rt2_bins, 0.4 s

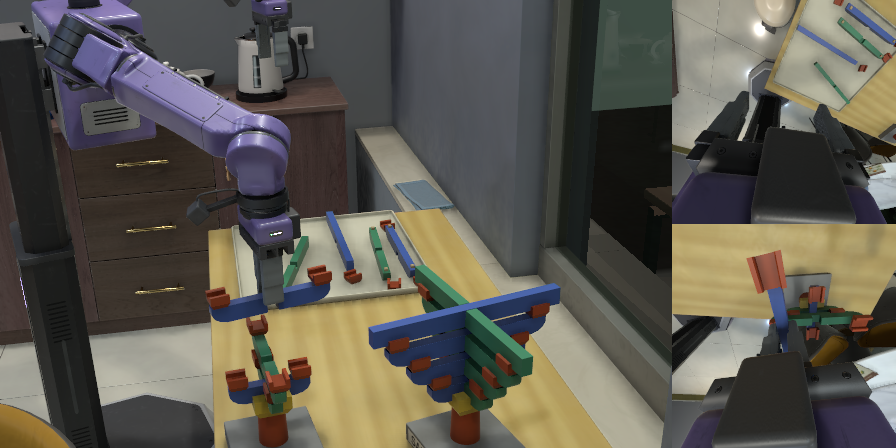R 138 -779 231, 1 1 -100, -3 -100 -1, 14. L 421 -54 402, 0 0 -100, 0 -100 0, 94. Base. Camera -189 -1789 772, 36 85 -39, 91 -41 -4

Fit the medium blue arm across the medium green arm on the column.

0 114 102 110 128 127 114 255 128 128 128 128 128 128 0 128 128 128
